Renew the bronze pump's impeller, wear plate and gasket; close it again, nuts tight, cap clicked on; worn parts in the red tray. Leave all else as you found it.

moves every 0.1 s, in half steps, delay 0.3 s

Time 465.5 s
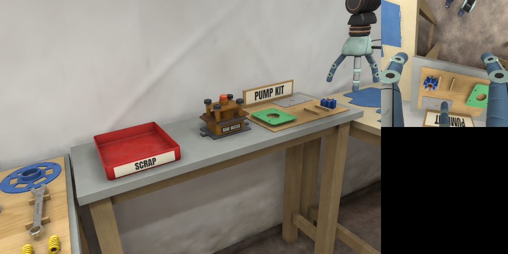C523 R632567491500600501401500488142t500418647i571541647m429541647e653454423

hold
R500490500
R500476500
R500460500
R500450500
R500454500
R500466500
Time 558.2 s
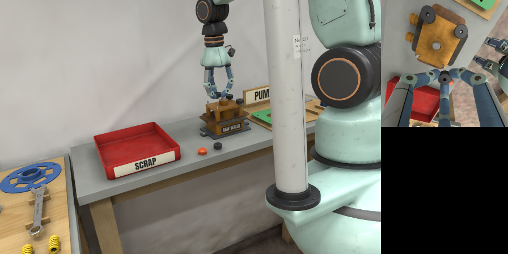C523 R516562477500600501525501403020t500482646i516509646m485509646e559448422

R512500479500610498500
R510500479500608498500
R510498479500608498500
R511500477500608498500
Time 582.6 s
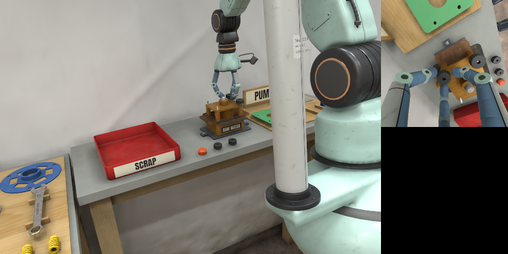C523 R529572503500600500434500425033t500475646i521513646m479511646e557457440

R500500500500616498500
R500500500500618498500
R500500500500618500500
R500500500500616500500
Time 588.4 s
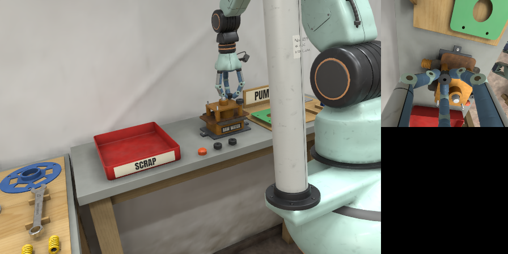C523 R529572503500600500516500401019t500483646i515509646m485508646e557457440

hold
R500498500
Rm517494491
hold
R500496500
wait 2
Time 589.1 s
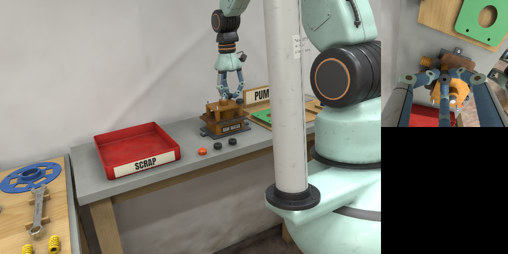C523 R529572503501600500523500403020t500482645i516509646m485509646e557457440

R500496500500504500500t500510496i487492493m514495493
R500496500500512500500t500503499i495497498m505498498
R500496500500532500500t500499500i501501500m499500500
R500498500500556500500t500497500i502502500m497501500
R500498498500584500500t500497500i502502500m497501500
R500498498500606500500
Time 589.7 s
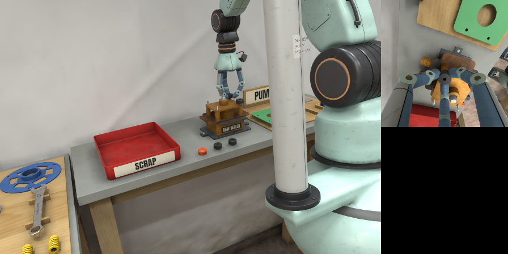C523 R529572503501600500520500402020t500482646i517509646m485509646e557457440

R500500500500618498500
R500502500500618498500t500499500i502501500m498501500
R500502500500618498500t500499500
R500500500500618500500t500498500i502501499m498502500
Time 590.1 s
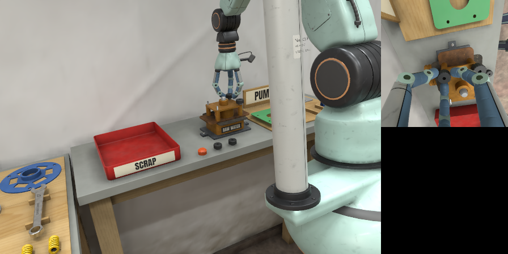C523 R529572503500600500461500408027t500478646i519510647m482510646e557457440

R500500500500620500500i501501500
R500500500500620498500
R500500500500618498500
R500500500500618500500
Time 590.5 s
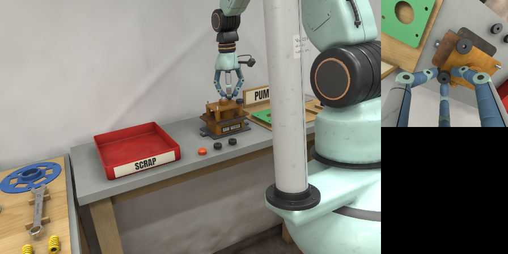C523 R529572503500600500404500472030t500477646i521511647m480511646e557457440

R502500500500618500500
R500500500500620498500
R500500500500618498500
R500500500500616500500
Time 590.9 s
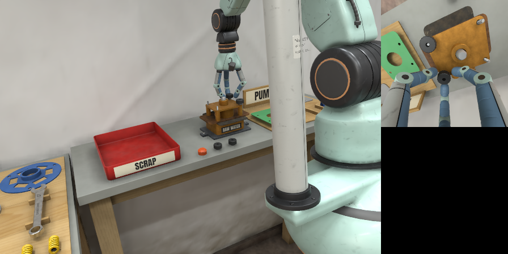C523 R529572503500600500417500556032t500476646i521512647m479512646e557457440

R500500500500618500500
R500500500500618500500
R500500500500618498500
R500498500500618498500
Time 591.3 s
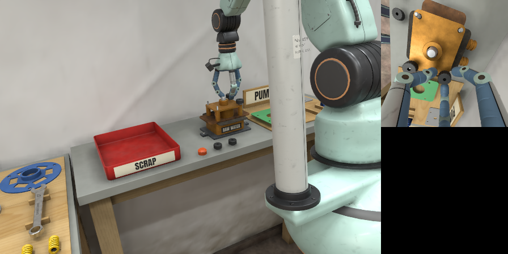C523 R529572503500600500492500600032t500476646i521512647m479512646e557457440

R500500500500618498500
R500500500500616500500
R500500500500618500500
R500500500500618498500
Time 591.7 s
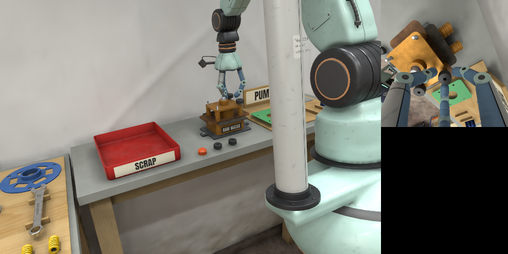C523 R529572503500600500573500569032t500476646i521512647m479512646e557457440

R500500500500618498500
R500500500500614498500
R500500500500588498500
R500500500500558500500
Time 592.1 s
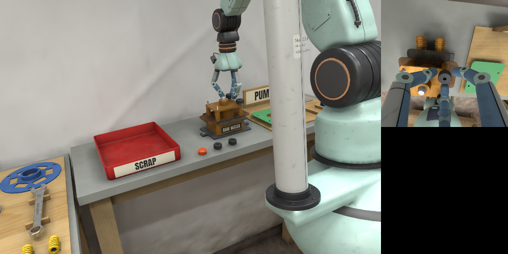C523 R529572503500600500599500488032t500476646i521512647m479512646e557457440

R500500500500530500500
hold
hold
hold
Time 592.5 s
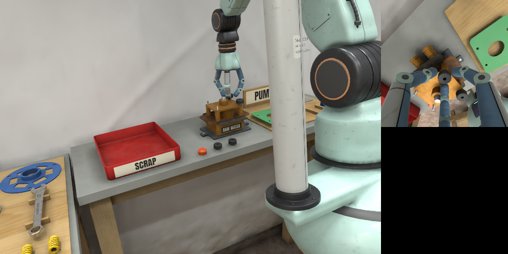C523 R529572503500600500571500430032t500476646i521512647m479512646e557457440

hold
hold
R500502500
hold
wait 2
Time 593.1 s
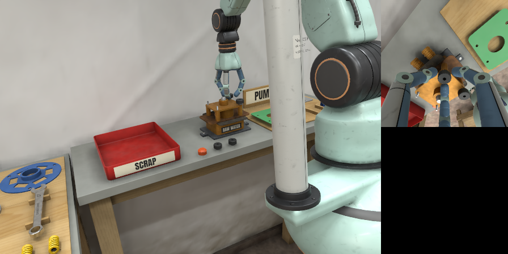C523 R529572503500600500568500426032t500476646i521512647m479512646e557457440

R500500500500498500500t500504501i495498500m503498501
R500500500500494500500
R500500500500478500500t500504500i495497500m504497500
R500500500500458500500t500505500i495497500m505497500
R498500500500424502500t500506500i495497500m505497500
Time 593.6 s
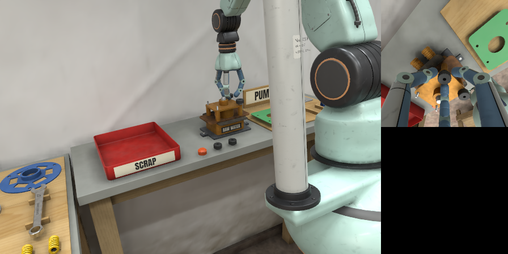C523 R529572503500600500569500427029t500478647i520511647m480512647e557457440

R498500500500396502500t500501499i498498499m502499499
R500500500500384502500t500507496i489492494m510494494
R500500498500382502500t500514492i481487487m519489488
R500500500500380502500t500519490i475484483m524486484
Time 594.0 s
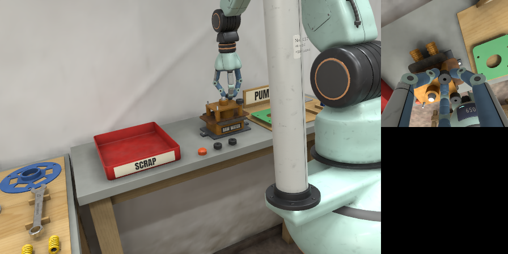C523 R529572503500600500593500463022t500481648i516511648m483510648e557457440

R500498500500380502500i476485484
R498498500500380502500m523487485
R498498498500380500500
R500498498500378500500
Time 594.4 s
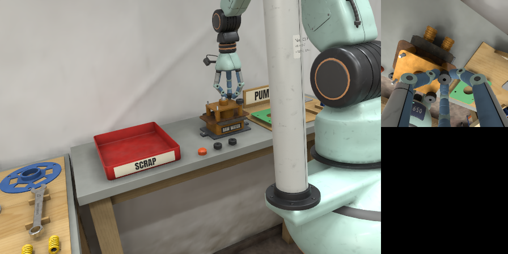C523 R529572503500600500587500549020t500482646i515509646m485509646e557457440

R500498500500382502500
R500498500500380502500
R500498498500380502500
R498498498500380502500
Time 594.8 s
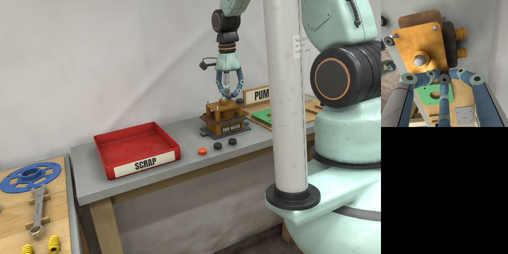C523 R529572503500600500516500599019t500482646i515510646m484509646e557457440

R498498500500380500500
R500498500500382500500
R500498500500380502500
R500498500500380502500
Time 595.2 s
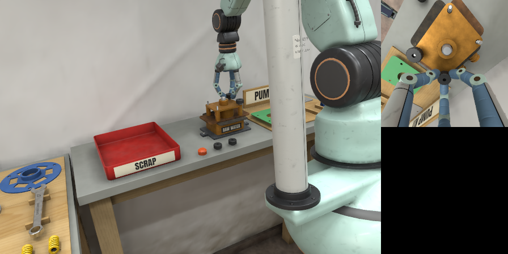C523 R529572503500600500433500574019t500482646i514510646m484508646e557457440

R500498500500382500500
R500500498500380500500
R500500498500380500500
R500500500500382500500
